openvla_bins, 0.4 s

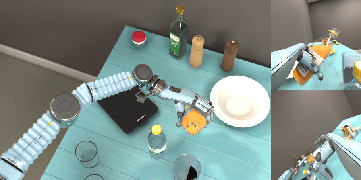R 110 301 925, -38 -64 67, 91 -37 16, 108, tips 16 23 126, 25 155 127, 7 155 127, -11 156 122, -28 156 103. L 201 114 1319, 18 90 40, -95 6 29, 75, tips 16 -39 128, 24 -130 128, 6 -131 127, -11 -138 122, -28 -137 107. Camera 1363, -6 -50 -86

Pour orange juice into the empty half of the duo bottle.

128 128 128 128 128 128 255 128 128 128 128 128 128 128 128 128 128 128 128 128 128 128 125 132 116 173 140 140 143 128 128 128 128 128 128 128 128 128 128 128 128 128 128 128
